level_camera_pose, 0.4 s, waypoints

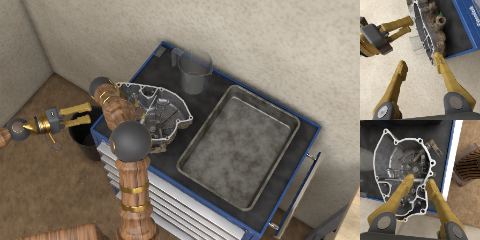R -119 1243 624, 39 92 1, -64 28 -72, 29. L -281 1241 643, 91 19 37, -18 98 -7, 62. Camera 1377, 2 89 45, 100 -2 0
R470811406539592501436528428029 L430810411591519537482598493062

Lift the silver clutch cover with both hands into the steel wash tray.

R470811404536593500433526430029 L431814411591515538486599494062
